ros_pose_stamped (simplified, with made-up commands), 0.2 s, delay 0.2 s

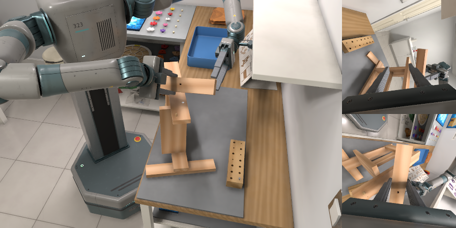R 477 131 1164, -25 71 -66, -51 48 71, 50. L 499 315 1109, 51 -80 -32, 10 -31 94, 70. Base. Camera 1152 -302 1818, -60 38 -71, 54 84 -1
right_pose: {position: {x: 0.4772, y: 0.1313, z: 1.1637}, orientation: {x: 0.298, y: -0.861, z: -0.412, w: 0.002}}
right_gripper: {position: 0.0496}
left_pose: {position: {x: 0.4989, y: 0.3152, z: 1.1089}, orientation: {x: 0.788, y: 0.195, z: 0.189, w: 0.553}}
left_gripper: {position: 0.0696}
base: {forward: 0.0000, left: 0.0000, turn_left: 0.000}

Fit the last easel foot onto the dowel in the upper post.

right_pose: {position: {x: 0.4943, y: 0.1210, z: 1.1642}, orientation: {x: 0.439, y: -0.882, z: -0.173, w: -0.010}}
right_gripper: {position: 0.0396}
left_pose: {position: {x: 0.5147, y: 0.3256, z: 1.0579}, orientation: {x: 0.869, y: 0.150, z: 0.152, w: 0.446}}
base: {forward: 0.0001, left: 0.0000, turn_left: 0.000}
